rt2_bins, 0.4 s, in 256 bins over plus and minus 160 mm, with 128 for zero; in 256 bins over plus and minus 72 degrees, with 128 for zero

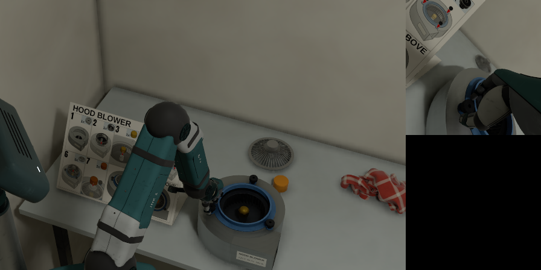R 436 -302 131, -3 -6 -100, 82 -57 1, 20, tips 15 23 125, 14 72 126, 6 43 74. Base. Camera -757 -41 1569, 72 -13 -68, -15 -99 4

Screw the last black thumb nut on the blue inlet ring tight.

0 129 129 128 101 145 166 204 128 128 128 129 126 128 128 128 129 128 128 128
